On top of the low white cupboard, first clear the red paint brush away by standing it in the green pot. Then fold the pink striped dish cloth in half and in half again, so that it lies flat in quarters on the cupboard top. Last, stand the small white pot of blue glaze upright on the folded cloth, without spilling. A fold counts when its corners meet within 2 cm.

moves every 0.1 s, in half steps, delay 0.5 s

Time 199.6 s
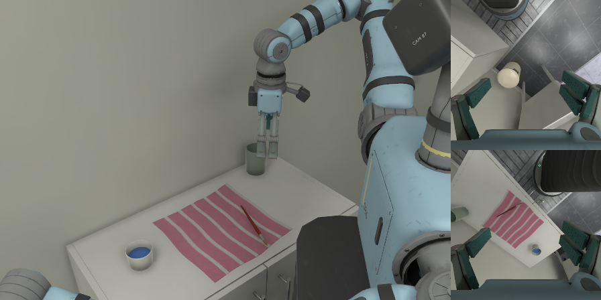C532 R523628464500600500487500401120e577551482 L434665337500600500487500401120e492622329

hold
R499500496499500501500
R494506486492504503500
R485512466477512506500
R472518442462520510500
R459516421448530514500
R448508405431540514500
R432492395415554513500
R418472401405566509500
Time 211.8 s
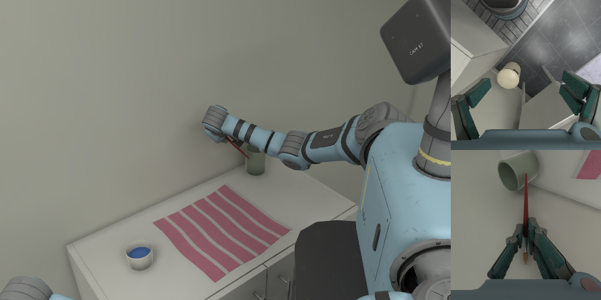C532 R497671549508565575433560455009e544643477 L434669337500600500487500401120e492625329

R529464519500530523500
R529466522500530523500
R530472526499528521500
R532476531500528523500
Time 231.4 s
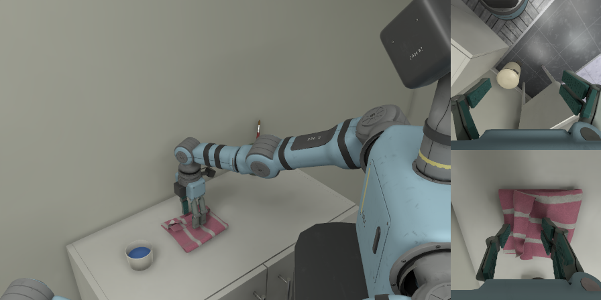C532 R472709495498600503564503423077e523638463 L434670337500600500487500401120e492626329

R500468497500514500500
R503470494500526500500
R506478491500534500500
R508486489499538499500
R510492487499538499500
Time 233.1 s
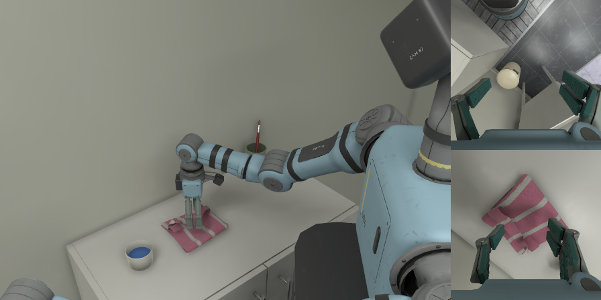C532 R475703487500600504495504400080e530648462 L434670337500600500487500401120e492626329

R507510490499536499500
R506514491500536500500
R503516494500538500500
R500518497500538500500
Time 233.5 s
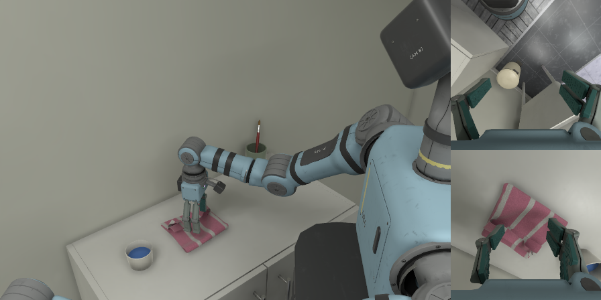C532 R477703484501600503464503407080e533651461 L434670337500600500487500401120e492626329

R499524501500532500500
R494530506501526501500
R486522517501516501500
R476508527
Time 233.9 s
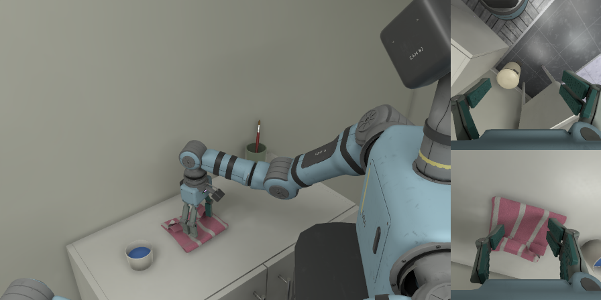C532 R478706482502600502440503420080e533652459 L434670337500600500487500401120e492626329

R474500533
R472500532
R472498532504498507500
R475496529507498510500
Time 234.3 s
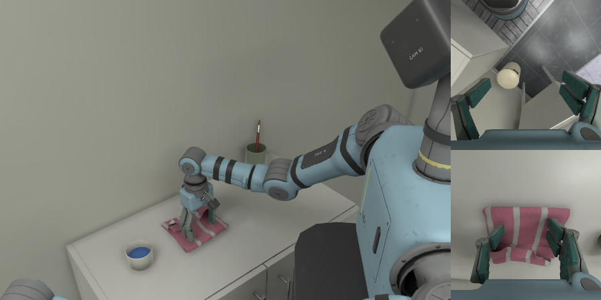C532 R478712482503600502423503436080e531650459 L434670337500600500487500401120e492626329

R483496520507498507500
hold
hold
R500500500501500501500
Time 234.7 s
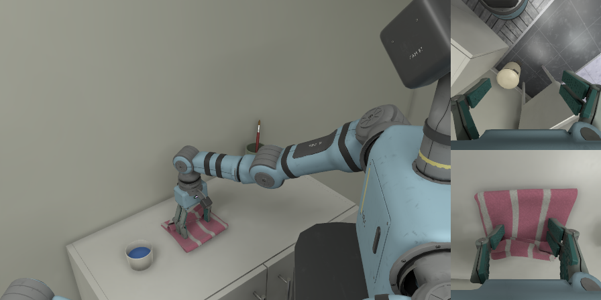C532 R473712488503600501423503437080e523641460 L434670337500600500487500401120e492626329

hold
hold
hold
R500500500
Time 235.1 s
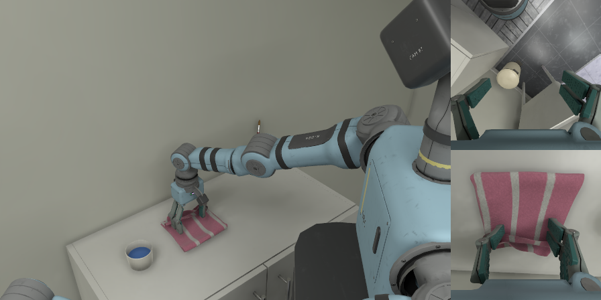C532 R470712492499600505423502436080e520635461 L434670337500600500487500401120e492626329

hold
hold
R499478501501500501500
R496460504504500504500
R486466517511500511500
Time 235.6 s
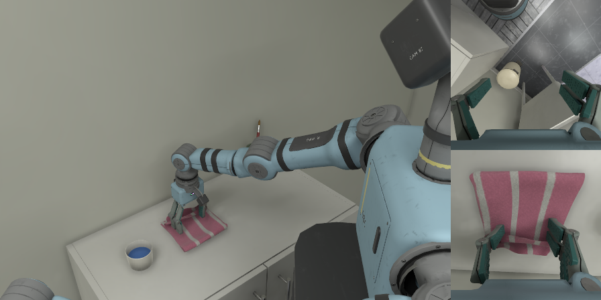C532 R470712492498600505423502436080e521637461 L434670337500600500487500401120e492626329

R474480530516500518500
R464490540520500522500
R460496544522500521500
R465508539519500518500
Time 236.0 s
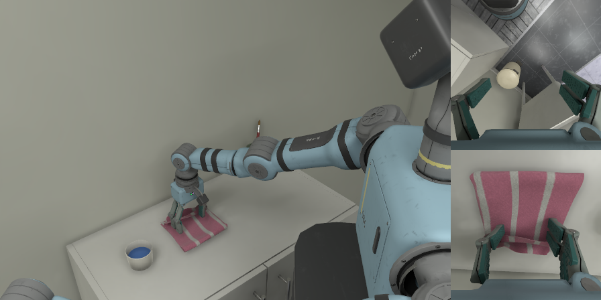C532 R469710492498600506423502436080e522638461 L434670337500600500487500401120e492626329

R474514527513500513500
R489516514507500507500
R500514503
R507514498
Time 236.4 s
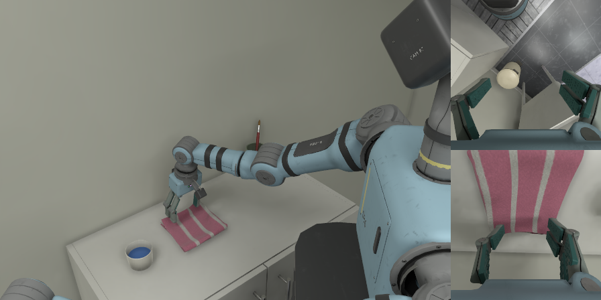C532 R464705498486598516423500436080e526643461 L434670337500600500487500401120e492626329

R507514498
R507516498
R506516497
hold
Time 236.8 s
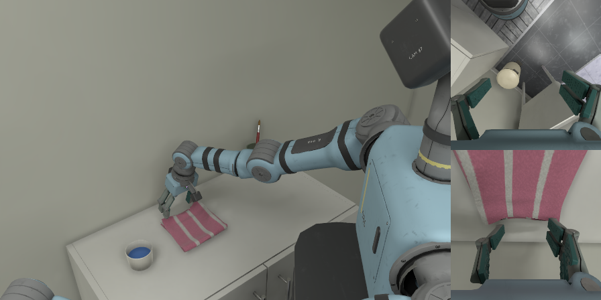C532 R459708504478594525423499437080e524641461 L434670337500600500487500401120e492626329

R500500500
R501480499499500499500
R504460496496500496500
R514464483489500489500
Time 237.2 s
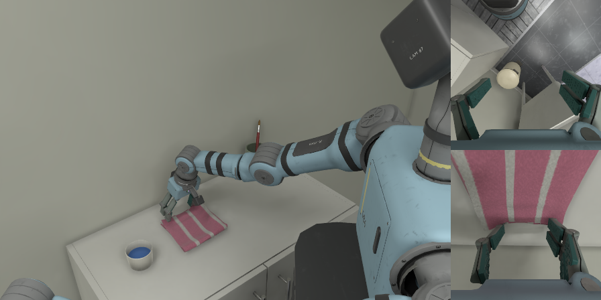C532 R461711504478594526423499437080e525642461 L434670337500600500487500401120e492626329

R524478470480500481500
R529492461477500475500
R532500458477500475500
R530510460478500476500
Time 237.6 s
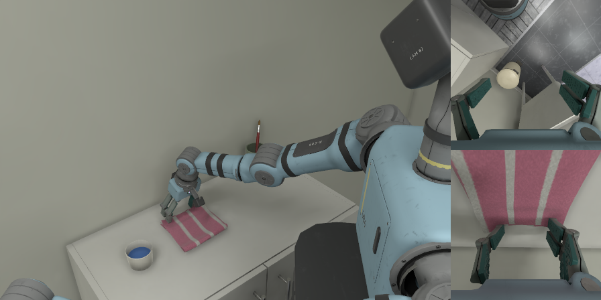C532 R461710503478594525423499437080e525643461 L434670337500600500487500401120e492626329

R528518466483500480500
R518512479489500489500
R508502491
hold
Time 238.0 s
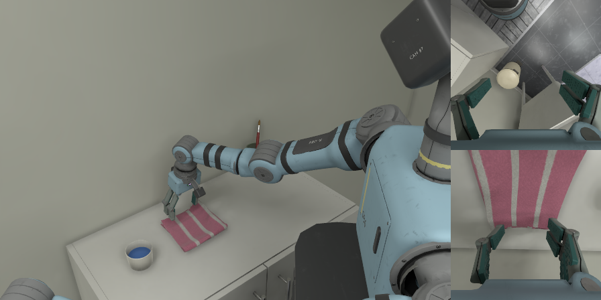C532 R465705498489598514423500437080e524640462 L434670337500600500487500401120e492626329

hold
R491490486503492506520
R481482471507484510500
R480478461509482514500
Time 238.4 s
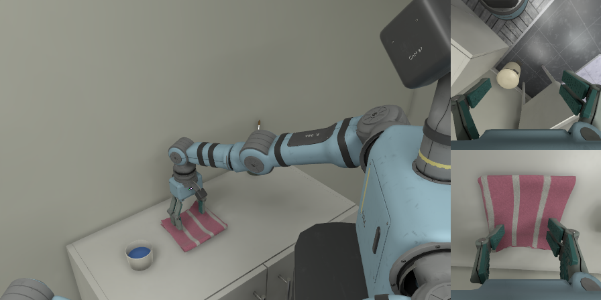C532 R470708492501600502423502436080e519633461 L434670337500600500487500401120e492626329

R480478458512480520500
R481478456513478524500
R481478456513478527500
R478478456512478528500
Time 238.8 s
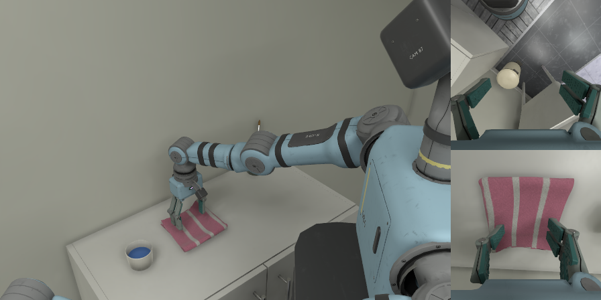C532 R469706490499600503425501434083e523641460 L434670337500600500487500401120e492626329

R477482455512478528500
R477484455512478525500
R475486451513478524500
R474488449515478525500
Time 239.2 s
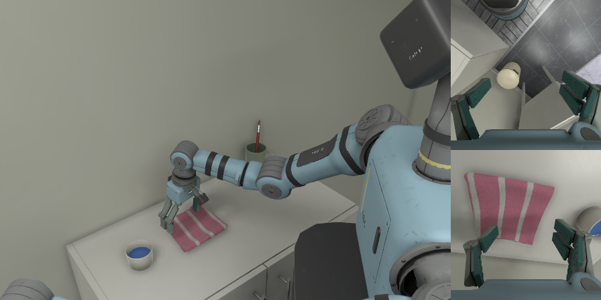C532 R464701481483598511436498423100e532653456 L434670337500600500487500401120e492626329

R472492448513476527500
R472494451512476525500
R471496450512476525500
R474498452513478524500
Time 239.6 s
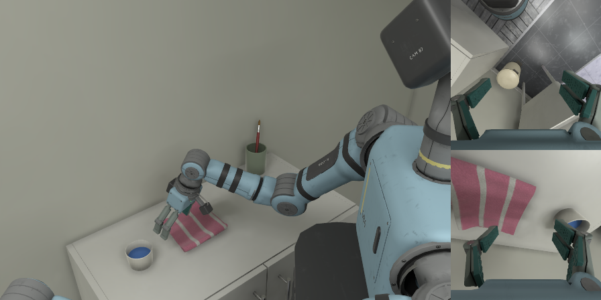C532 R459697472463591516450495414100e538661450 L434670337500600500487500401120e492626329

R477498455513480524500
R482498466510484518500
hold
hold
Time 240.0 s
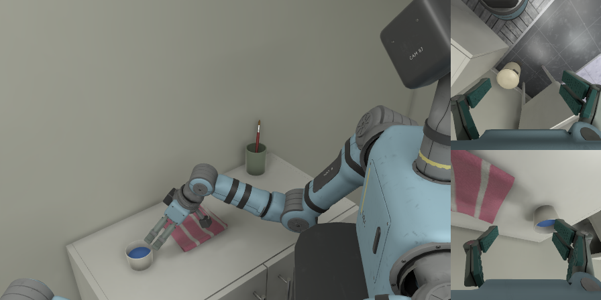C532 R454696463446583517464496407100e542665444 L434670337500600500487500401120e492626329

R500500500499500501500
hold
hold
R507502527493508493500
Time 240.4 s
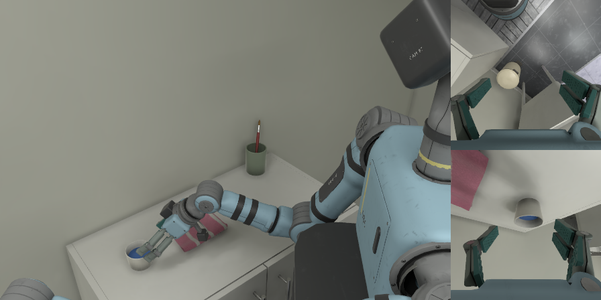C532 R449695454432572516478500403100e546669437 L434670337500600500487500401120e492626329

R516504555486518486500
R521504573481524485500
R521504576481526485500
R521504579481526482500
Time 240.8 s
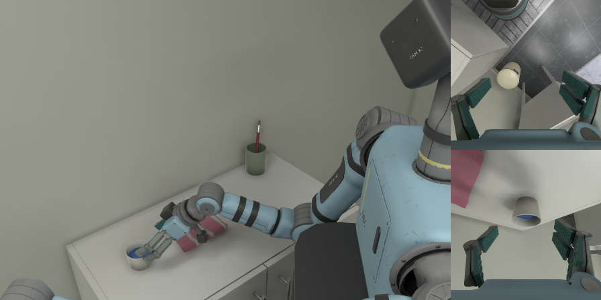C532 R449695453431571515479500402100e546669436 L434670337500600500487500401120e492626329

R521504579481526479500
R521504576481526479500
R522502575481526482500
R522502575481526482500
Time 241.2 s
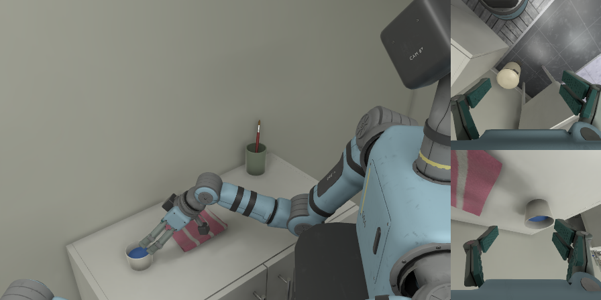C532 R452696465439578516466492406100e544665447 L434670337500600500487500401120e492626329

R522504575483526480500
R522510572483526480500
R524516568483524483500
R524528556487520487500
